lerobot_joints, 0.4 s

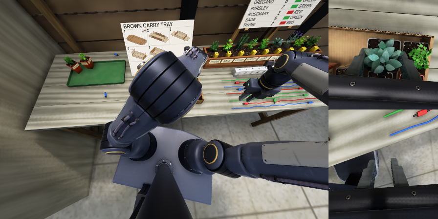R joints 6 3 -7 110 -21 65 -3, 359 -337 162, 0 0 -100, 0 -100 0, 26. L joints -75 53 -53 97 12 44 39, 464 -27 120, 33 9 -94, 25 -97 0, 54. Torso joints 453. Base. Camera 29 9 642, 38 7 -92, 18 -98 0
{"right_j1.pos": 5.7, "right_j2.pos": 2.9, "right_j3.pos": -6.5, "right_j4.pos": 109.7, "right_j5.pos": -21.5, "right_j6.pos": 64.7, "right_j7.pos": -3.2, "right_grip.pos": 24, "left_j1.pos": -75.2, "left_j2.pos": 52.8, "left_j3.pos": -53.4, "left_j4.pos": 97.1, "left_j5.pos": 12.3, "left_j6.pos": 43.6, "left_j7.pos": 38.6, "left_grip.pos": 49, "t1.pos": 453.0, "forward.pos": 0.0, "left.pos": 0.0, "turn_left.pos": 0.0}

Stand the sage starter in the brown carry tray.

{"right_j1.pos": 5.7, "right_j2.pos": 2.9, "right_j3.pos": -6.5, "right_j4.pos": 109.8, "right_j5.pos": -21.5, "right_j6.pos": 64.7, "right_j7.pos": -3.2, "right_grip.pos": 24, "left_j1.pos": -72.3, "left_j2.pos": 56.5, "left_j3.pos": -49.9, "left_j4.pos": 100.0, "left_j5.pos": 14.2, "left_j6.pos": 36.3, "left_j7.pos": 38.4, "left_grip.pos": 40, "t1.pos": 453.1, "forward.pos": 0.0, "left.pos": -0.2, "turn_left.pos": 0.0}
